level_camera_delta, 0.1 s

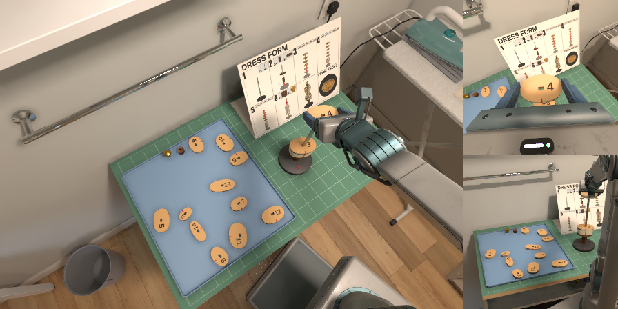R 243 568 350, -12 64 76, 99 0 16, 82. Camera 893, 1 92 38, 100 -1 0

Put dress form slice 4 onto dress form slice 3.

R499509500500500500490
